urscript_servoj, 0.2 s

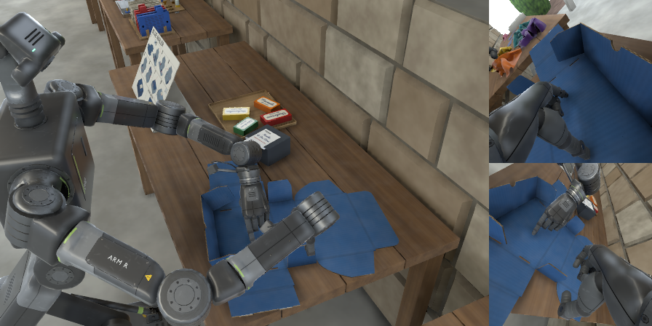R joints 68 36 -55 68 95 -77 -66, 574 -193 136, 13 0 -99, 5 100 1, 30, tips 16 16 107, 16 78 108, 6 44 74, -10 40 66, -22 39 60. L joints 60 22 -72 77 88 -62 -49, 471 0 16, -1 0 -100, 5 100 0, 72, tips 15 12 123, 15 -105 124, 6 -44 74, -10 -40 66, -21 -39 60. Torso joints 294. Base. Camera 322 -920 973, 13 78 -61, 98 -20 -6
servoj([1.1788, 0.6293, -0.9608, 1.1930, 1.6516, -1.3441, -1.1599]) # right
rq_move(175) # right
set_thumb([0.016, 0.016, 0.107]) # right
set_index([0.016, 0.078, 0.108]) # right
set_middle([0.006, 0.044, 0.074]) # right
set_ring([-0.010, 0.040, 0.066]) # right
set_little([-0.022, 0.039, 0.060]) # right
servoj([1.0511, 0.3852, -1.2595, 1.3513, 1.5296, -1.0734, -0.8601]) # left
rq_move(65) # left
set_thumb([0.015, 0.012, 0.123]) # left
set_index([0.015, -0.105, 0.124]) # left
set_middle([0.006, -0.044, 0.074]) # left
set_ring([-0.010, -0.040, 0.066]) # left
set_little([-0.021, -0.039, 0.060]) # left
set_torso([0.294])
set_base([0.000, 0.000, 0.0000])

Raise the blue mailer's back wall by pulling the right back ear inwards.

servoj([1.1754, 0.5315, -0.9829, 1.0864, 1.6048, -1.2937, -1.1984]) # right
rq_move(176) # right
set_ring([-0.010, 0.040, 0.067]) # right
set_little([-0.021, 0.039, 0.060]) # right
servoj([1.0380, 0.3729, -1.2617, 1.3247, 1.5229, -1.0596, -0.8805]) # left
rq_move(64) # left
set_index([0.015, -0.106, 0.124]) # left
set_base([0.000, 0.000, 0.0002])
